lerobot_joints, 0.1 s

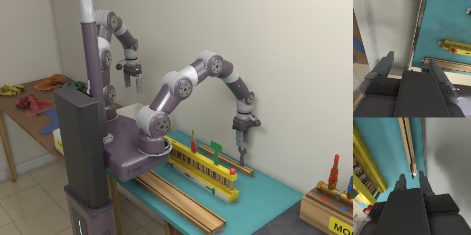R joints 5 44 14 82 1 39 -96, 524 -227 992, 1 1 -100, 100 0 1, 36. L joints 30 3 16 114 0 48 -30, 334 348 1150, 0 0 -100, 0 -100 0, 94. Torso joints 809. Base. Camera -706 -1256 1860, 58 70 -42, 76 -64 -2
{"right_j1.pos": 5.0, "right_j2.pos": 43.6, "right_j3.pos": 14.3, "right_j4.pos": 82.3, "right_j5.pos": 0.8, "right_j6.pos": 39.5, "right_j7.pos": -95.9, "right_grip.pos": 39, "left_j1.pos": 30.3, "left_j2.pos": 2.7, "left_j3.pos": 15.9, "left_j4.pos": 113.6, "left_j5.pos": 0.1, "left_j6.pos": 47.8, "left_j7.pos": -30.5, "left_grip.pos": 100, "t1.pos": 809.0, "forward.pos": 0.0, "left.pos": 0.0, "turn_left.pos": 0.0}

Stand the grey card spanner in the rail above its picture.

{"right_j1.pos": 5.1, "right_j2.pos": 44.1, "right_j3.pos": 14.5, "right_j4.pos": 82.1, "right_j5.pos": 0.8, "right_j6.pos": 39.0, "right_j7.pos": -96.0, "right_grip.pos": 39, "left_j1.pos": 30.3, "left_j2.pos": 2.7, "left_j3.pos": 15.9, "left_j4.pos": 113.6, "left_j5.pos": 0.1, "left_j6.pos": 47.8, "left_j7.pos": -30.5, "left_grip.pos": 100, "t1.pos": 808.9, "forward.pos": 0.0, "left.pos": 0.0, "turn_left.pos": 0.0}
